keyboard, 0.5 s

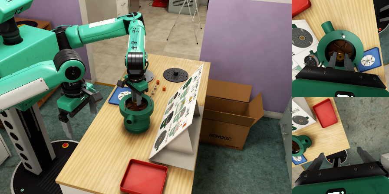R -199 553 561, 1 100 0, -45 0 -89, 110. L -39 716 864, 0 100 0, -64 0 77, 25. Base. Camera 873, 0 63 78, 100 -1 0

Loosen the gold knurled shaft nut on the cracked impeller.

L> q63 x24
